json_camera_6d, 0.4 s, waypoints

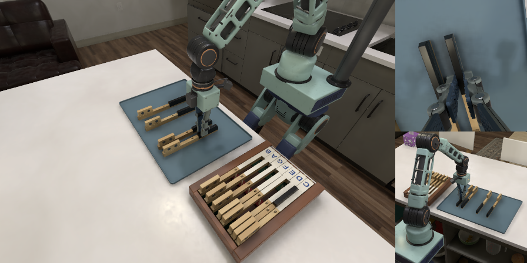R 17 -9 726, 1 69 72, 55 59 -58, 10. Base. Camera 562, -1 -69 -72
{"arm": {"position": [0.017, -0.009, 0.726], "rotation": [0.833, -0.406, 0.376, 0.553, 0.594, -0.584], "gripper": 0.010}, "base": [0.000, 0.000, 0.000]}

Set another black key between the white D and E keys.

{"arm": {"position": [0.017, -0.021, 0.713], "rotation": [0.832, -0.406, 0.377, 0.554, 0.593, -0.584], "gripper": 0.000}, "base": [0.000, 0.000, 0.000]}
